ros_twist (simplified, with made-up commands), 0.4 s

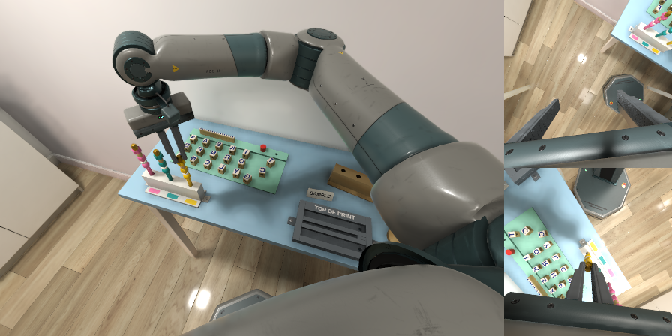R 540 35 216, 0 0 -100, -18 98 0, 14. L 424 458 389, 0 0 -100, 0 -100 0, 128. Base. Camera 126 -23 653, 56 -21 -80, -35 -94 0

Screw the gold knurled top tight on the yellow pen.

right_twist: {linear: {x: 0.000, y: 0.000, z: 0.000}, angular: {x: 0.00, y: 0.00, z: -1.99}}
right_gripper: {position: 0.009}
left_twist: {linear: {x: 0.000, y: 0.000, z: 0.000}, angular: {x: 0.00, y: 0.00, z: 0.00}}
left_gripper: {position: 0.128}
cmd_vel: {linear: {x: 0.000, y: 0.000}, angular: {z: 0.000}}
